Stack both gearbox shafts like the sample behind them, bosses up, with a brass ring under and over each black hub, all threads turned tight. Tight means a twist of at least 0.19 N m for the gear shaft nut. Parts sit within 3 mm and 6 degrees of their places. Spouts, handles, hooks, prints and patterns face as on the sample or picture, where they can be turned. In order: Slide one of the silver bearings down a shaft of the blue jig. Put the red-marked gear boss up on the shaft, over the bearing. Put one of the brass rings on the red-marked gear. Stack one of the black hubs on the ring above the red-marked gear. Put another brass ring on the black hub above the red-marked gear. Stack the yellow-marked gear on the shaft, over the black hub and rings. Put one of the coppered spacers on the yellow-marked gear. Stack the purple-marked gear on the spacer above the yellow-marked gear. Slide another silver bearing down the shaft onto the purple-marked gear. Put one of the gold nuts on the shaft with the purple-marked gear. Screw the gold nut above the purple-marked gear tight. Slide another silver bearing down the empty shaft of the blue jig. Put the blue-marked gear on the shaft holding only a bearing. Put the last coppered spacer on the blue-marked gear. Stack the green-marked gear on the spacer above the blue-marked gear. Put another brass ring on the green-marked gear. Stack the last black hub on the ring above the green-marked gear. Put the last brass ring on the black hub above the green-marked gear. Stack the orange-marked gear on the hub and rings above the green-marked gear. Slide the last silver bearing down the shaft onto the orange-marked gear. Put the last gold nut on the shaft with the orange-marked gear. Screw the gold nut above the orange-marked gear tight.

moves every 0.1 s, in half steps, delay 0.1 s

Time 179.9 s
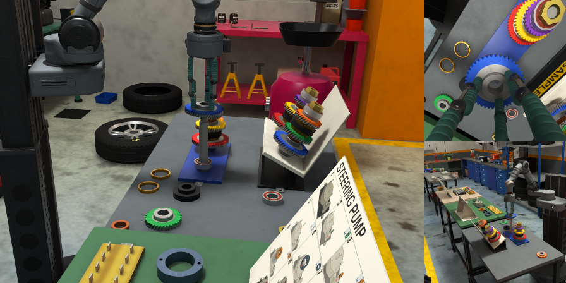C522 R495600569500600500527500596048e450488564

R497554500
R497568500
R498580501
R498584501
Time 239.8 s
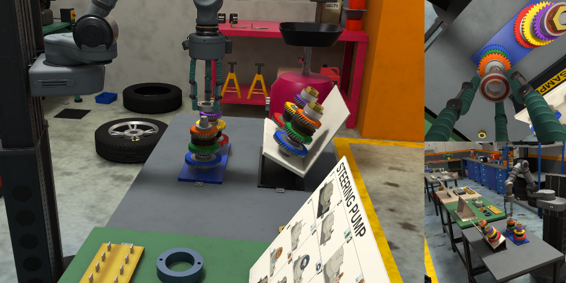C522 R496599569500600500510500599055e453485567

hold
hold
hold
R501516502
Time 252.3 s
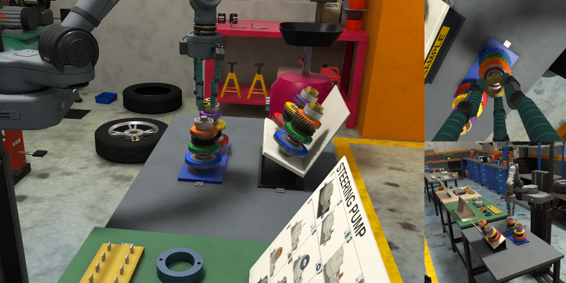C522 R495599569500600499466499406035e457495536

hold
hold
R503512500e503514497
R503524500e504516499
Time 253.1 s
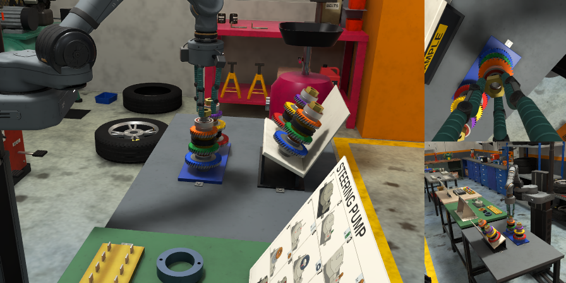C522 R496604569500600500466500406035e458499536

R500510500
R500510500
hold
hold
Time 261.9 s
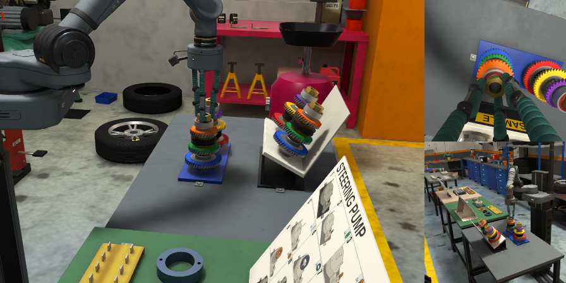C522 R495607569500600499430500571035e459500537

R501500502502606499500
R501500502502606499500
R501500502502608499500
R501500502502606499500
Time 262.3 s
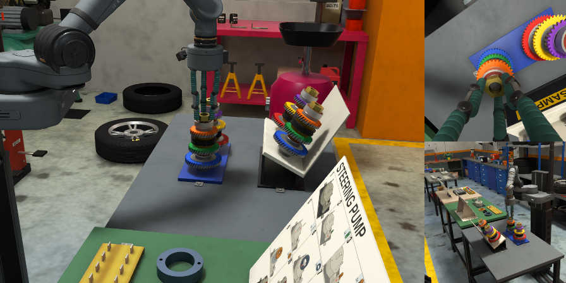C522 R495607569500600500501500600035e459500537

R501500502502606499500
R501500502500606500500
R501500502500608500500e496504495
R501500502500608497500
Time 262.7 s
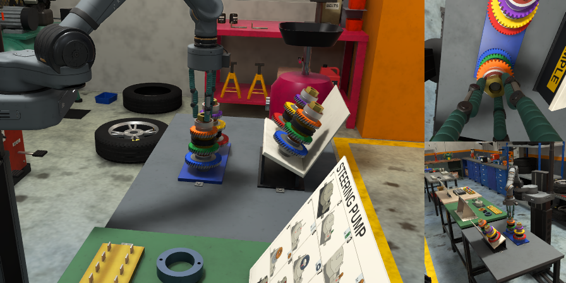C522 R495607569499600500572501570035e459500537

R503500500500608500500
R503500500500606500500
R503500500499606498500
R501500502500608500500
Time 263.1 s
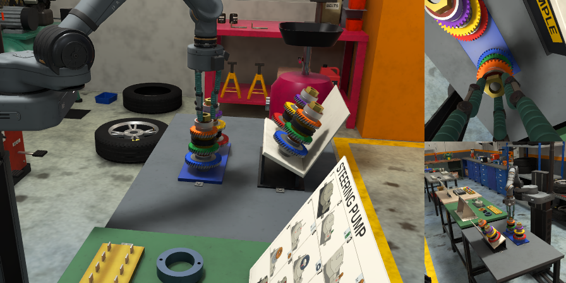C522 R495607569500600500600500498035e459501537

R501500502500604500500
R503500500499594498500e499508498
R503500500500578500514
R503500500500544500500
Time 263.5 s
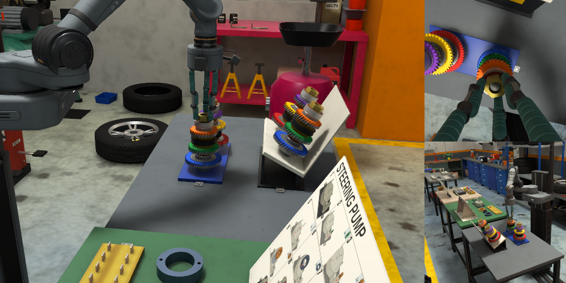C522 R495607569500600500573500432035e458501536

R500500500500516500500
hold
hold
hold
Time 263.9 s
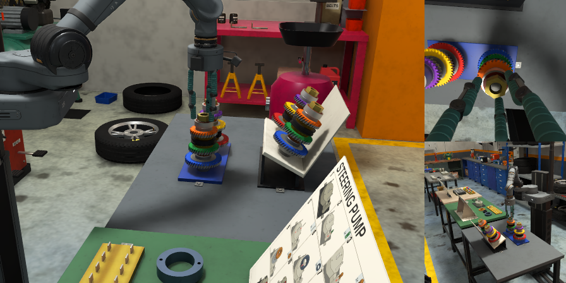C522 R495607569500600500563500423049e458501536

R500500500
R500500500500494500500
R500500500499468498500
R500500500499440498500
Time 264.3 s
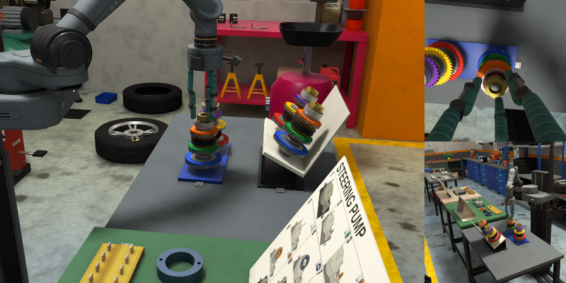C522 R495607569500600500567500426049e458501536

R500500500500416500500
R500500500500400500500
R500500500500394500500
R500500500498392501500
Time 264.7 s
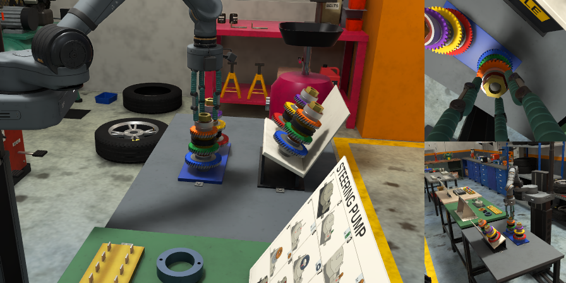C522 R495607569500600500598500481049e458501536

R500500500498394501500
R500500500500394500500
R500500500500394500500
R500500500500394500500
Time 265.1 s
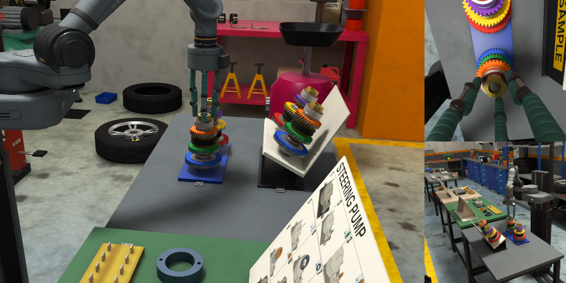C522 R495607569500600500582500557049e459500537

R500500500500394500500
R500500500500394500500
R500500500500392500500e497502497
R500500500500394500500
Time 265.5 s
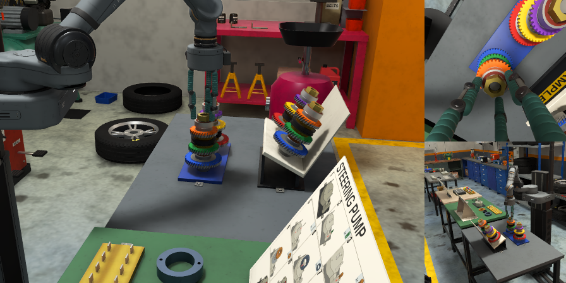C522 R495607569500600500518500598049e459499537

R500500500500394500500
R501500502500394500500
R500500500500392500500
R500500500500392500500
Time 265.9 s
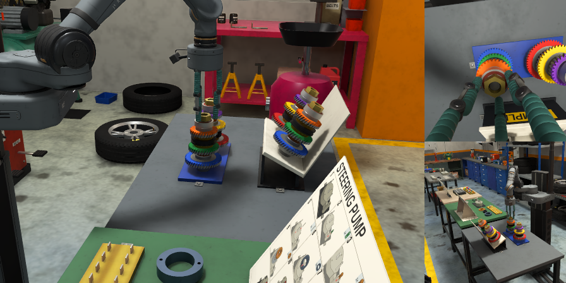C522 R495607569500600500443500582049e459500537

R500500500500392500500
R500500500500392500500
R500500500499394498500
R500500500499394498500
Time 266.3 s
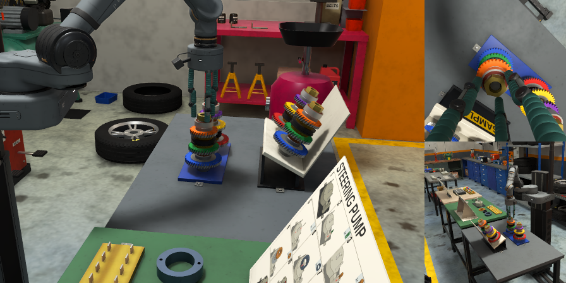C522 R495607569500600500401500516049e459499537

R500500500498392501500e500508497
R500500500498392501500
R499500498500394500500
R500500500500396500500
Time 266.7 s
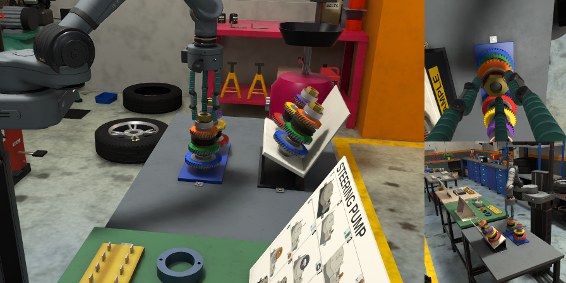C522 R495607569500600500419500441049e459500537

R501500502500406500500
R500500500500422500477
R500500500500454500500
R500502500
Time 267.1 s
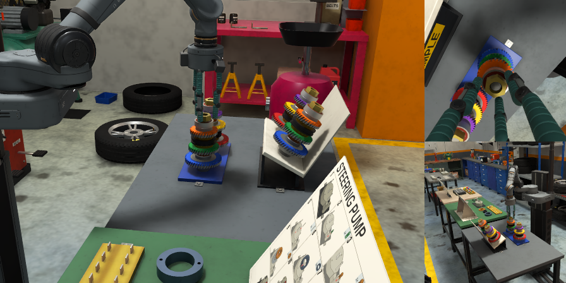C522 R495607569500600500470500405046e459499537

hold
hold
hold
hold
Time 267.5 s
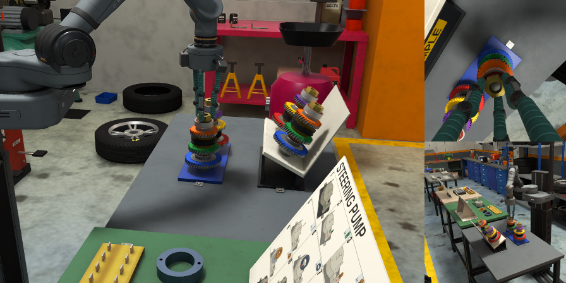C522 R495607569500600500472500404035e459500537

hold
R500502500500530500500
R500502500500564500500
R500502500500588500500
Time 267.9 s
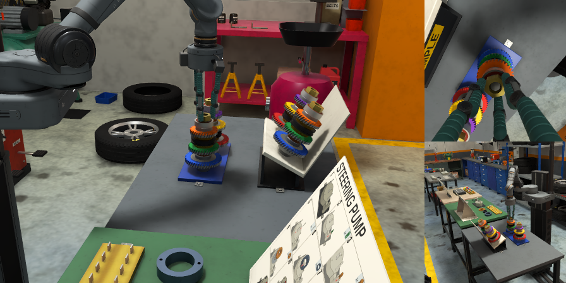C522 R495607569500600500458500409035e459499537

R500502500500600500500
R501502502500606500500
R501502502500606500500
R501502502500606500500e497506497
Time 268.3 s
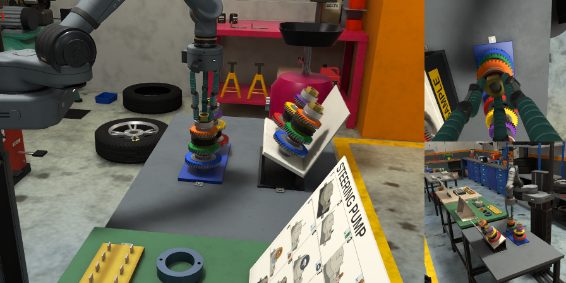C522 R495607569500600500408500461035e459499537

R501502502500606500500
R501502502500606500500
R501502502500606500500
R501502502500606500500
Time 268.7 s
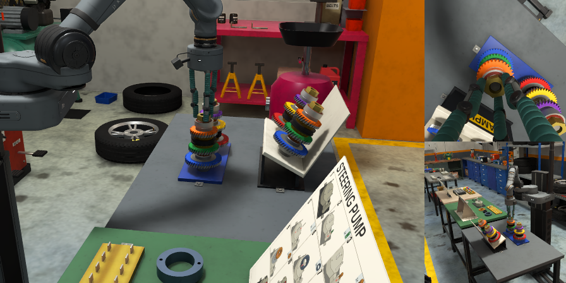C522 R495607569500600500408500538035e459500537

R501502502500608500500
R501502502500608500500
R501502502500608500500
R501502502500606500500e499508496
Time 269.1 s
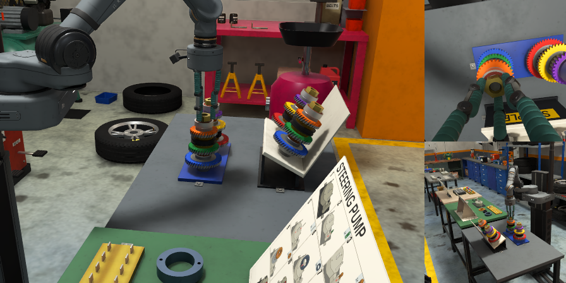C522 R495607569500600500463500593035e459500537

R501502502500606500500
R503502500500606500500
R503502500500606500500
R503502500500608500500
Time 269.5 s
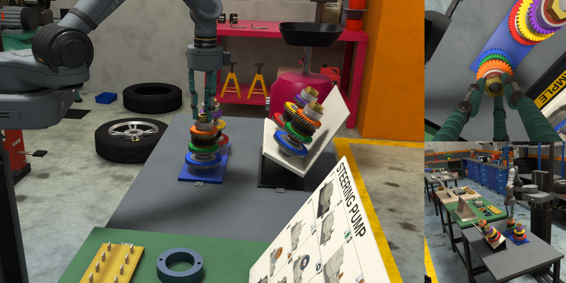C522 R495607569500600500539500592035e459501537

R503502500500606500500
R503502500500606500500
R503502500500608500500
R503502500500608500500
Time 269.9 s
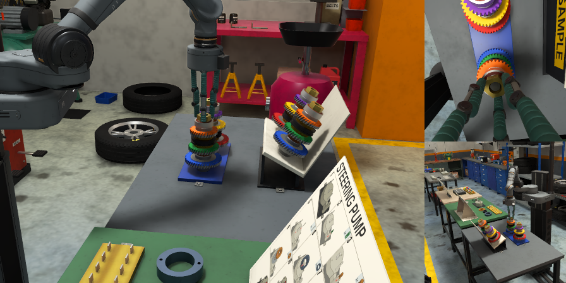C522 R495607569500600500596500527035e459501537

R503502500500606500500
R503502500500606500500
R503502500500606500500e496504495
R503502500500594500500
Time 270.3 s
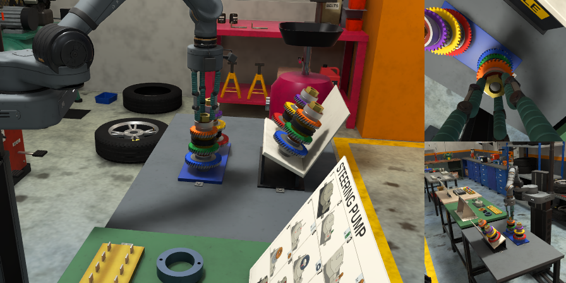C522 R495607569500600500591500459035e459500537

R503502500500576500514
R503500500500544500500
R500500500500516500500
hold
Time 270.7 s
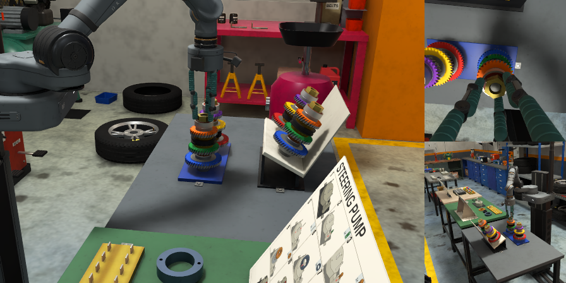C522 R496607569500600500564500423043e459501537

R499500498
hold
hold
hold
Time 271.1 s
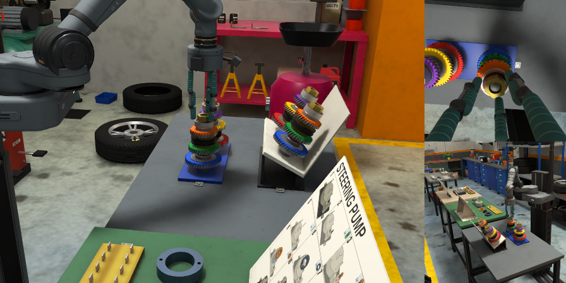C522 R495607569500600500564500423049e459501536

hold
R500500500500468500500
R500500500500434500500
R500500500500410500500
R500500500500398500500
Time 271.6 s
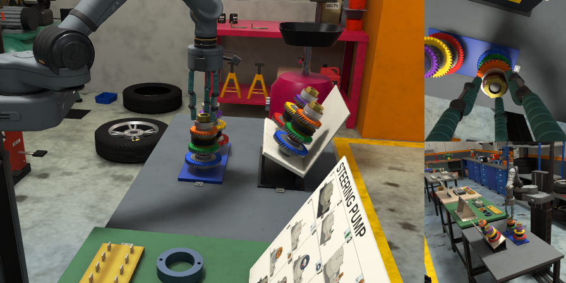C522 R495607569500600500580500440049e459501537

R500498500500390500500
R501498502500390500500
R500500500500390500500
R500502500500390500500
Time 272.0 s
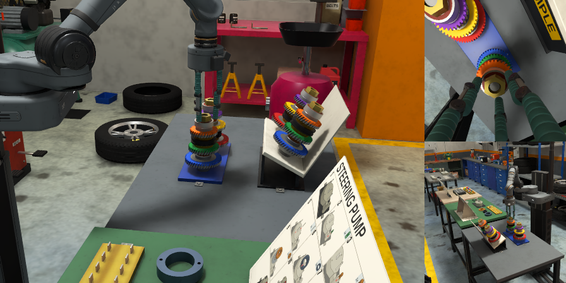C522 R496607569500600500599500514049e459500537

R500500500500390500500
R500500500500390500500
R500500500500390500500e499506496
R500500500500390500500
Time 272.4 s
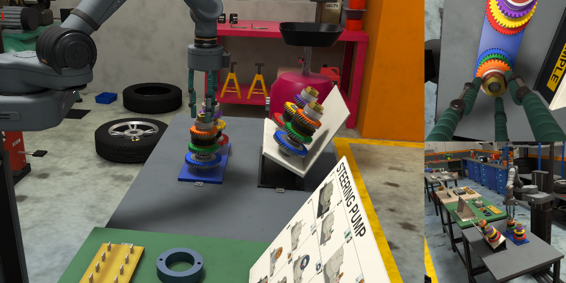C522 R495607569500600500557500582049e459500537

R499500498500390500500
R500502500500388500500
R501500502500388500500
R500500500500390500500
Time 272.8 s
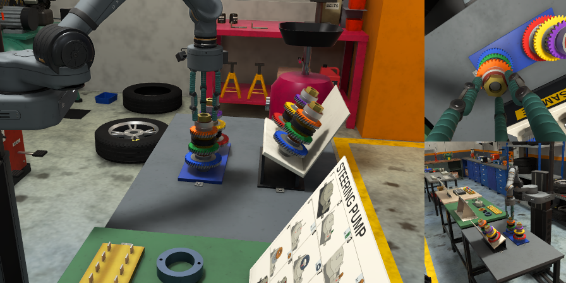C522 R495607569500600500479500598049e459500537

R500500500500392500500
R500500500500390500500
R500500500500388500500
R500500500500390500500
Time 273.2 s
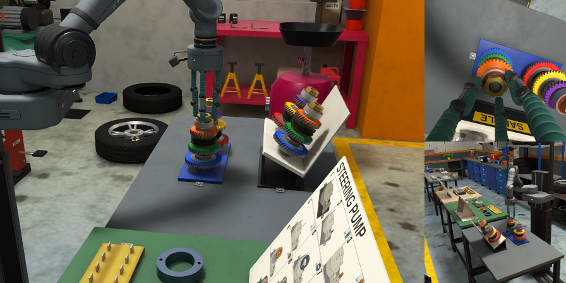C522 R495607569500600500415500552049e459500537

R500500500500404500500
R500500500499420498477
R500500500497452500500
R498502501498488501500
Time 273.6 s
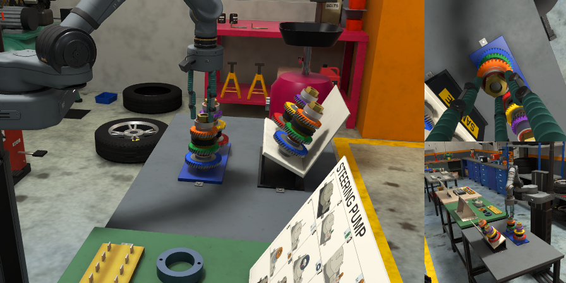C522 R496607569500600500401500484047e459499537

R500502500500530500500
R501502502502562499500e496504495
R501502502500586500500
R501502502500602500500
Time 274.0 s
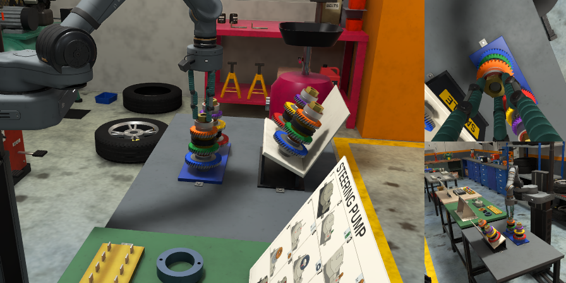C522 R495607569500600500400500498035e459500537

R501502502502608499500
R503502500502606499500
R503502500502606499500
R501502502502608499500e498508494
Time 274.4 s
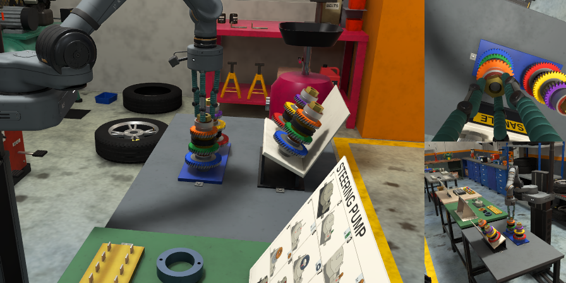C522 R495607569500600499427500568035e459500538

R501502502502608499500
R501502502502606499500
R503502500500608500500
R503502500500608500500
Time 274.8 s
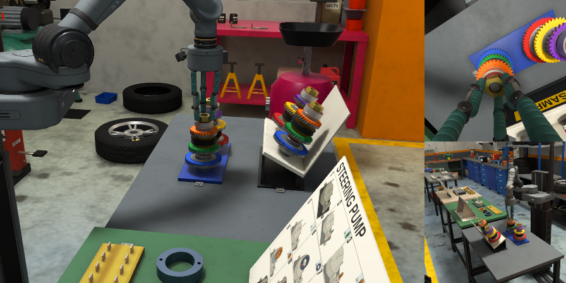C522 R495607569500600500507500600035e459501537

R503502500502608499500
R501502502500608500500
R501502502500608500500
R501502502500606500500
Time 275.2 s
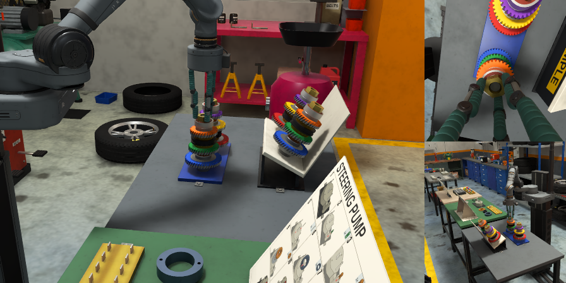C522 R495608569499600500570501572035e459501537

R503502500500594500500
R503502500500578500500
R501502502500548500500
hold
